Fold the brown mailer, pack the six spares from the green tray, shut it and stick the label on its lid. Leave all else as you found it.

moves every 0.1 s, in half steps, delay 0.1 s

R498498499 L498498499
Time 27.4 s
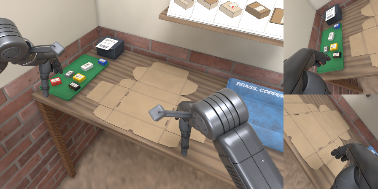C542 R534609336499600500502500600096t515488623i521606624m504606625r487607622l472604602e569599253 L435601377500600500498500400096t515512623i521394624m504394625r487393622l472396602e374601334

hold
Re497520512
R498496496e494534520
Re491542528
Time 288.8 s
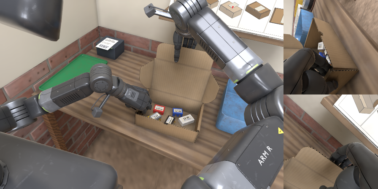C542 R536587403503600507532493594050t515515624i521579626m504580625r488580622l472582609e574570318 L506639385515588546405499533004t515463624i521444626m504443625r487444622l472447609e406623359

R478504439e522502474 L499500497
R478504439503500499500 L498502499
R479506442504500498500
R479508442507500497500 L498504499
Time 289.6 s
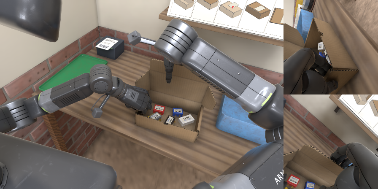C542 R529591380506598519532480593051t515515624i521580626m504580625r488580622l472582609e582573308 L506639384516587546405500533004t515463624i521444625m504444625r488444622l472447609e406624359

R491550474534500489500i500498500m500498500
R493556486534500489500i500497500m500497500e510542478
R498558496532500488500i500495500m501495500e508542481
R502550511527500489500r500498500
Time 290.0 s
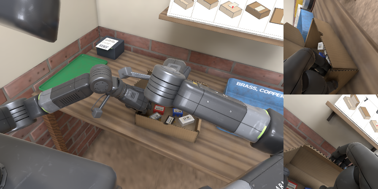C542 R527599376514589543529455584053t515515624i521582625m504582625r488581622l472582609e585581303 L506639384516587546405500533004t515463624i521444625m504444625r488444622l472447609e406624359

R507542522522500493500i500495500m501494500 L500504500
R511530534515500496500
R513524538509500494500i501496501m500493500
R510520528502500497500
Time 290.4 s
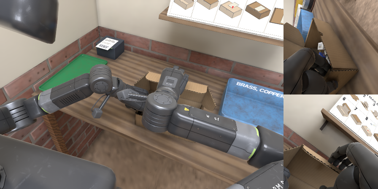C542 R528603379520578560526437573051t515515624i521580625m505581625r488580622l472582609e585587301 L506639384516587546405500533004t515463624i521444625m504444625r488444622l472447609e406624359

R506512513496500499500m499494500
R500492500485500504500i500495500
R497474493474500509500 Lt503475489i499514494m501505497r501505498
R498460499469500510500i499495500m500495499 L497502501t501491497i500505498m500502499r500502499
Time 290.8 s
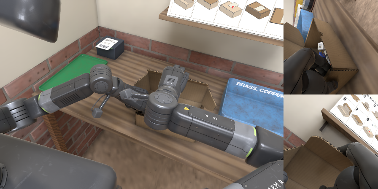C542 R529604383520578559525437574050t515515624i522580626m504579626r488580622l472582609e585587301 L506639384516587546405500533004t515463624i521444625m504444625r488444622l472447609e406624359

R501450510470500509500e495450518 Lt500501500i500499500m500499500r500500499l500499500
R504448519472500510500i499499499e491450520 L497500501t500501500i500498500r500499500l500498500
R507448526472500510500m500500499 L497498501t500501500i500498500m500498500r500498500l500497500
R508450527472500510500i500502499m500503500 L497496501t500502500i500498500m500498500r500498500l500497500
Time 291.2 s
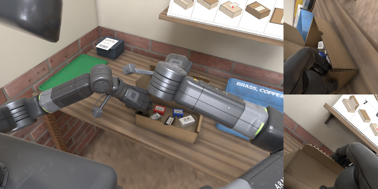C542 R530596384514590541529456585046t515515624i521576626m504575625r488579622l472582609e584578304 L506639384515587546405500533008t515465625i521443626m504442625r487442622l472446609e406624359

R510446524473498508500i500503500m500504500 L497490498t500506500i500494500m500494500r500495500l500494500
R530434508483494510500 L495468489t500511500i500490500m500489500r500491500l500490500
R556422492495488511500 L491444482i500490500r500491500l500486500
R572426483501486513500i500501500 L487434479497496498500t501505500i500494500m500495500r500493500
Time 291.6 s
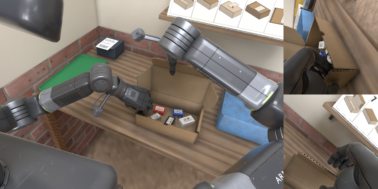C542 R533586388507597525530475592049t515515624i521578625m504578625r488579622l472582609e582571307 L505637384515588546405500532019t514470625i521437626m504436625r487437622l472439609e406623360

R572436483502484511500 L482440483493492496500t501500500i500499500m500501500r500498500l500495500
R568456488501484510500 L476448493490488493500t500504500i500496500m500496500r500495500l500494500
R566472491501484510500e522504450 L467456502487482491500t500510500i500490500m500490500r500490500l500489500
R565488493499484512500e521508447 L461460508483476489500l501491500
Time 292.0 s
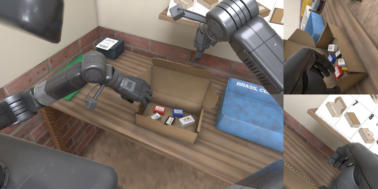C542 R548573385496597525521476595049t515515624i521579625m504579625r488579622l472582609e588569295 L502624381516589543404504528030t515476625i521431626m504431625r487430622l472429609e406619362

R565498493499482512500 L457464510480474487500l501494500
R565504493499482509500 L456466511480474487500l500498500
R565508493499482509500 L454468515478472486500
R558508496499484512500 L460468517478472486500
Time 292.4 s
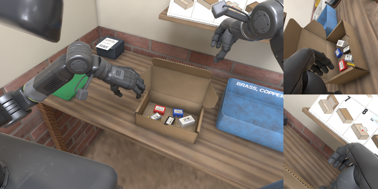C542 R562572383486596523511478597049t515515624i521579625m504579625r488579622l472582609e592571286 L494617383517593534401515509049t515485625i521421626m504421625r487421622l473419609e400620361

R553510497499486512500 L466470518478472486500
R546512500501488513500 L476472522477474484500
R540516501501490513500 L481472528476474486500
R534518503500492514500 L490474532474476485500
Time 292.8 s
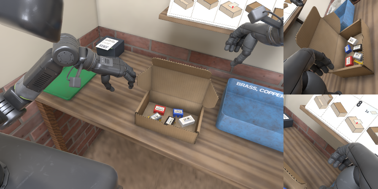C542 R573574383475595521502479598049t515515624i521579625m504579625r488579622l472582609e593574283 L488611386522595523404525486049t515485625i521421626m504421625r487421622l472419609e396621360

R525520505498496513500 L498474535474478485500
R517522507500498514500 L507478541472478484500
R512526508500498514500 L513478542472478484500
R512526508499500516500 L517480543472478484500
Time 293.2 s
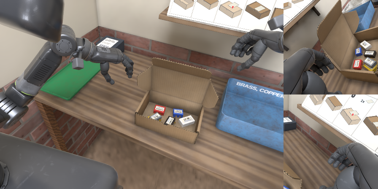C542 R579579384465591519500479598049t515515624i521579625m504579625r488579622l472582609e593577283 L488606393529595508411530465049t515485625i521421626m504421625r487421622l472419609e399620361

R509526508499500516500 L517480543474480485500
R506526509502500516500 L518480546472480484500
R506526509502500516500 L518480546473480482500
R508526510499500516500 L517482543473480482500
